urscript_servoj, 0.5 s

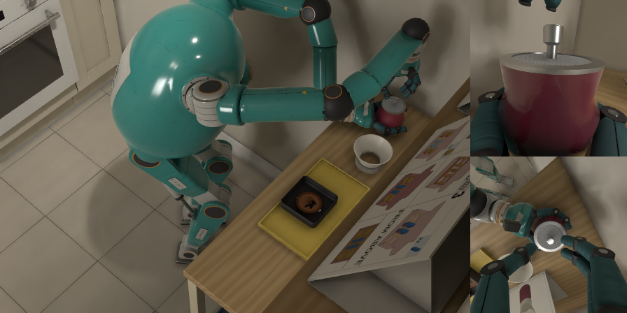R joints 124 43 -73 63 -81 101 -150, 606 -90 150, 0 0 -100, 94 33 0, 38, tips 0 -28 145, 12 27 147, -12 27 146. L joints 137 3 -137 87 -152 80 62, 646 -94 38, 99 -9 -5, -9 -100 -1, 50, tips 0 38 144, 12 -29 145, -12 -29 145. Torso joints 393. Base. Camera 153 -1380 1516, 0 61 -80, 100 3 2
servoj([2.1689, 0.7482, -1.2725, 1.0982, -1.4053, 1.7694, -2.6243]) # right
rq_move(178) # right
set_thumb([0.000, -0.028, 0.145]) # right
set_index([0.012, 0.027, 0.147]) # right
set_middle([-0.012, 0.027, 0.146]) # right
servoj([2.3915, 0.0555, -2.3978, 1.5182, -2.6512, 1.3882, 1.0825]) # left
rq_move(154) # left
set_thumb([0.000, 0.038, 0.144]) # left
set_index([0.012, -0.029, 0.145]) # left
set_middle([-0.012, -0.029, 0.145]) # left
set_torso([0.393])
set_base([0.000, 0.000, 0.0000])

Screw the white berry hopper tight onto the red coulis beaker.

servoj([2.1612, 0.8984, -1.2413, 1.2575, -1.3741, 1.8065, -2.6021]) # right
rq_move(10) # right
set_thumb([0.000, -0.069, 0.146]) # right
set_index([0.012, 0.070, 0.146]) # right
set_middle([-0.012, 0.070, 0.146]) # right
servoj([2.3921, 0.0565, -2.3971, 1.5185, -2.6503, 1.3854, 1.0816]) # left
rq_move(183) # left
set_thumb([0.000, 0.016, 0.139]) # left
set_index([0.012, -0.014, 0.142]) # left
set_middle([-0.012, -0.013, 0.141]) # left
